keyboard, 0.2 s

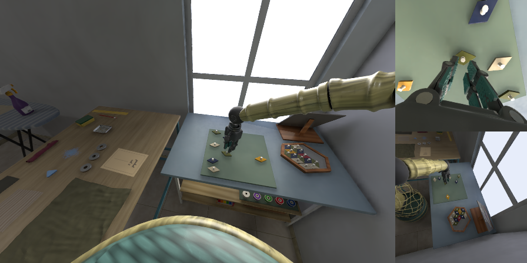R 192 603 534, -1 100 0, -57 0 82, 23. Camera 670, 0 67 75, 100 0 0

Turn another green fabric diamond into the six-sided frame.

> f2 w1
